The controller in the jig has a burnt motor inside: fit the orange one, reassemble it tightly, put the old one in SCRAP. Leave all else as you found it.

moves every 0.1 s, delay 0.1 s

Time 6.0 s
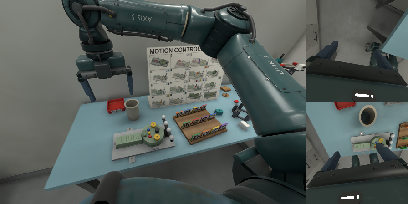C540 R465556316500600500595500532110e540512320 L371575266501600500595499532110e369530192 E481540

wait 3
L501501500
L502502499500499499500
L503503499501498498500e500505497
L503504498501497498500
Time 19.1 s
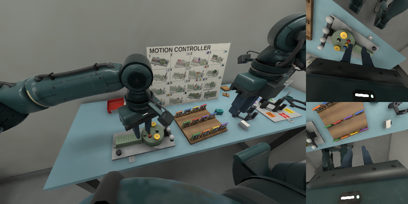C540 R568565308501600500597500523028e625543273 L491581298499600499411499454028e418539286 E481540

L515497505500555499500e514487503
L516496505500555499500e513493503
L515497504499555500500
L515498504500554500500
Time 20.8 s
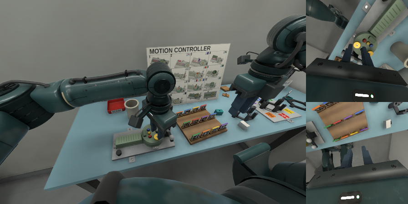C540 R568565308500600500597500523028e625543273 L503588301500600499443500582028e429541289 E481540

L500514500
L500509500
L500505500
hold
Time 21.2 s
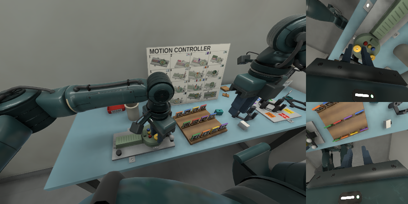C540 R568565308500600500597500523028e625543273 L503593301500600499443500582028e429544289 E481540

L500501500
hold
hold
L500500500500500500472
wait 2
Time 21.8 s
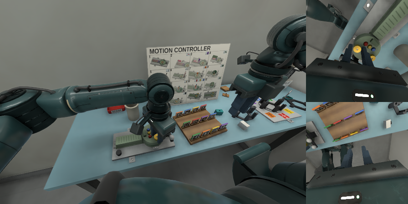C540 R568565308500600500597500523028e625543273 L503593301500600499443500582028e429544289 E481540

hold
hold
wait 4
L501500500500497500500
L501500500500484500500e501496501
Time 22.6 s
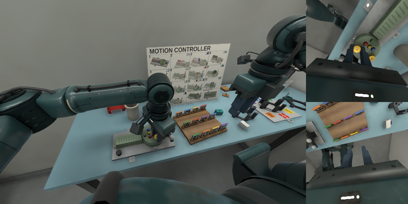C540 R568565308500600500597500523028e625543273 L503593301500600500442500582020e429544289 E481540

L501500500500469500500
L500500500500456500500
L500500500500447500500
L500500500501443500500
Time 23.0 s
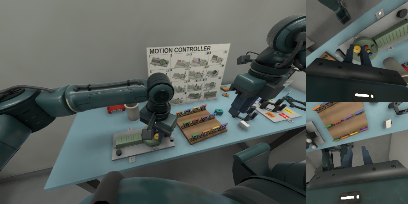C540 R568565308500600500597500523028e625543273 L503593301500600499411500546020e429544289 E481540

L500500500501443501500
L500500500500444501500e501497501
L500500500500444500500
L500500500500443500500
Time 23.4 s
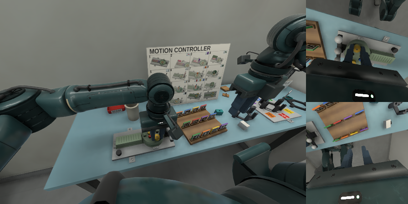C540 R568565308500600500597500523028e625543273 L503593301500600499405500467020e429544289 E481540

L500500500500443501500
L500500500500443501500
L500500500500443501500e500498501
L500500500500443500500
